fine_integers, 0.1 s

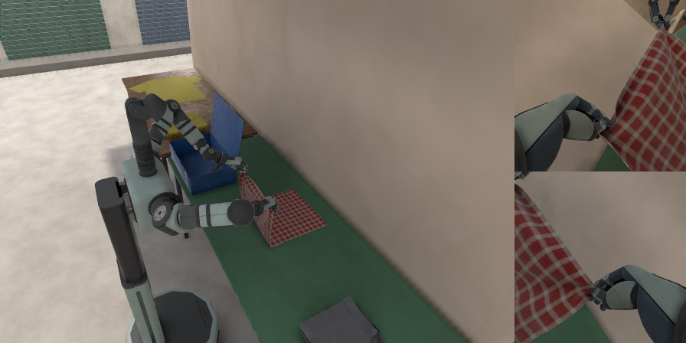R 535 -153 284, 48 12 -87, 84 23 50, 0, tips 18 46 101, 21 51 107, 4 40 103, -10 39 102. L 534 156 283, 44 -22 -87, -78 37 -49, 0, tips 10 -45 101, 17 -45 105, 2 -48 106, -11 -41 102. Base. Camera -47 -1124 1330, 37 71 -59, 89 -45 2
53538,-15340,28379,16742,21947,5750,0,1754,4589,10097,2051,5070,10691,444,4020,10292,-1034,3942,10231,53370,15561,28311,-14932,23709,-6309,0,1026,-4455,10061,1696,-4505,10485,232,-4812,10565,-1060,-4090,10248,0,0,0

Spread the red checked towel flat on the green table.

52233,-15201,26113,16773,22158,5637,0,1626,6239,9028,1580,2776,9681,437,3689,10078,-1034,3936,10232,52069,15587,25933,-15005,23831,-6123,0,1587,-6187,9072,1651,-2943,9706,417,-3958,10088,-1060,-4084,10249,-5,3,0
